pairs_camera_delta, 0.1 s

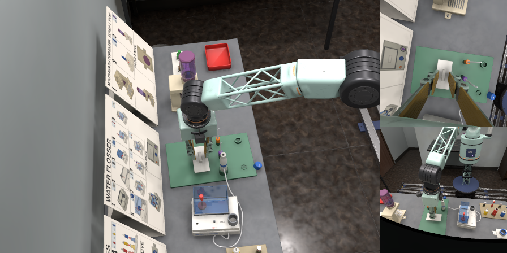R 34 91 1772, 5 52 86, 99 -15 3, 34. Camera 1546, -6 -59 -81

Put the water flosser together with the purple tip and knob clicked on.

position x=+0 y=+7 z=+9 rotation rx=+0.0 ry=-0.2 rz=+0.1
